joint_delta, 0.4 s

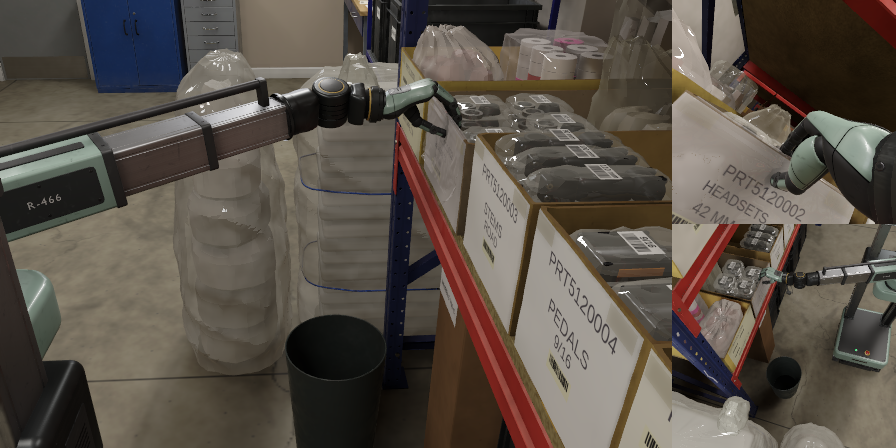R joints 61 95 135 121 -74 -30 73, 380 -798 1172, 0 -76 -64, 0 -64 76, 13, tips 15 25 125, 21 56 126, 4 51 127, -13 56 123. Torso joints 646. Camera -704 -510 1550, 88 -6 -48, -7 -100 1

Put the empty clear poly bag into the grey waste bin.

R498509499499499496496487t501517496i500490497m500494497r501494498
